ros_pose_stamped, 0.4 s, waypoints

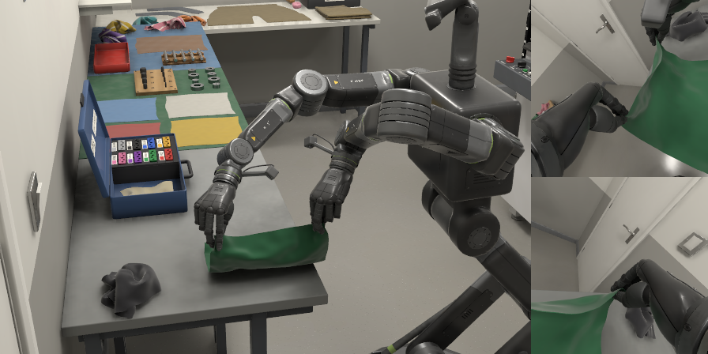R 646 160 975, 19 32 -93, 46 80 37, 0, tips 16 43 124, 24 52 126, 5 44 124, -10 43 56, -22 42 51. L 404 160 988, 9 10 -99, -67 -73 -14, 0, tips 16 -40 124, 25 -48 125, 8 -49 127, -10 -43 56, -22 -42 51. Base. Camera 803 1525 1808, -18 -88 -44, -98 20 -1
right_pose: {position: {x: 0.6461, y: 0.1598, z: 0.9747}, orientation: {x: 0.255, y: 0.948, z: 0.185, w: 0.049}}
right_gripper: {position: 0.0000}
right_thumb: {thumb_x: 0.0160, thumb_y: 0.0429, thumb_z: 0.1245}
right_index: {index_x: 0.0242, index_y: 0.0516, index_z: 0.1261}
right_middle: {middle_x: 0.0048, middle_y: 0.0442, middle_z: 0.1242}
right_ring: {ring_x: -0.0100, ring_y: 0.0429, ring_z: 0.0559}
right_little: {little_x: -0.0219, little_y: 0.0421, little_z: 0.0508}
left_pose: {position: {x: 0.4039, y: 0.1598, z: 0.9878}, orientation: {x: -0.930, y: 0.360, z: -0.025, w: 0.063}}
left_gripper: {position: 0.0000}
left_thumb: {thumb_x: 0.0155, thumb_y: -0.0404, thumb_z: 0.1245}
left_index: {index_x: 0.0246, index_y: -0.0477, index_z: 0.1249}
left_middle: {middle_x: 0.0082, middle_y: -0.0494, middle_z: 0.1265}
left_ring: {ring_x: -0.0101, ring_y: -0.0427, ring_z: 0.0558}
left_little: {little_x: -0.0219, little_y: -0.0417, little_z: 0.0508}
base: {forward: 0.0000, left: 0.0000, turn_left: 0.000}

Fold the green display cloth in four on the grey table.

right_pose: {position: {x: 0.6463, y: 0.1660, z: 0.9660}, orientation: {x: 0.255, y: 0.948, z: 0.185, w: 0.050}}
right_thumb: {thumb_x: 0.0170, thumb_y: 0.0626, thumb_z: 0.1160}
right_index: {index_x: 0.0201, index_y: 0.0378, index_z: 0.1206}
right_middle: {middle_x: 0.0048, middle_y: 0.0381, middle_z: 0.1205}
right_ring: {ring_x: -0.0101, ring_y: 0.0432, ring_z: 0.0557}
right_little: {little_x: -0.0215, little_y: 0.0421, little_z: 0.0508}
left_pose: {position: {x: 0.4045, y: 0.1666, z: 0.9783}, orientation: {x: -0.931, y: 0.358, z: -0.025, w: 0.063}}
left_gripper: {position: 0.0002}
left_thumb: {thumb_x: 0.0168, thumb_y: -0.0601, thumb_z: 0.1167}
left_index: {index_x: 0.0207, index_y: -0.0393, index_z: 0.1212}
left_middle: {middle_x: 0.0048, middle_y: -0.0379, middle_z: 0.1199}
left_ring: {ring_x: -0.0106, ring_y: -0.0421, ring_z: 0.0563}
left_little: {little_x: -0.0215, little_y: -0.0417, little_z: 0.0509}
